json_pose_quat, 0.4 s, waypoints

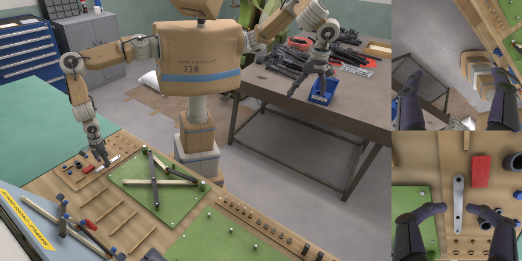R 226 -531 27, 0 0 -100, -80 -60 0, 31, tips 0 -24 130, 0 23 131. L 446 308 445, 0 0 -100, 0 -100 0, 126, tips 0 75 146, 0 -74 147. Base. Camera 1147 -311 900, -76 20 -61, 24 97 3
{"right": {"position": [0.226, -0.531, 0.027], "rotation": [0.001, -0.893, 0.450, 0.003], "gripper": 0.031, "thumb": [0.000, -0.024, 0.130], "index": [0.000, 0.023, 0.131]}, "left": {"position": [0.446, 0.308, 0.445], "rotation": [0.000, -1.000, 0.000, 0.001], "gripper": 0.126, "thumb": [0.000, 0.075, 0.146], "index": [0.000, -0.074, 0.147]}, "base": [0.000, 0.000, 0.000]}

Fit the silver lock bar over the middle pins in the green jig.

{"right": {"position": [0.224, -0.536, 0.025], "rotation": [0.000, -0.901, 0.434, 0.000], "index": [0.000, 0.024, 0.131]}, "left": {"rotation": [-0.001, -1.000, 0.000, 0.001]}}
